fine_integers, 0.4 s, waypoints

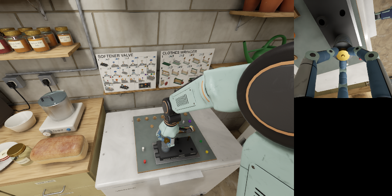R 373 43 143, 0 0 -100, -62 79 0, 22, tips 0 -19 146, 16 10 146, -17 9 146. Base. Camera 56 197 704, 77 -12 -63, -15 -99 0
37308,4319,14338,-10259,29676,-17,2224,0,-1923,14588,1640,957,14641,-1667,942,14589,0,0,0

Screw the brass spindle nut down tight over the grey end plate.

37295,4315,14435,2943,31269,-37,721,0,-13,13660,-872,-515,12947,701,-371,13017,-9,0,0
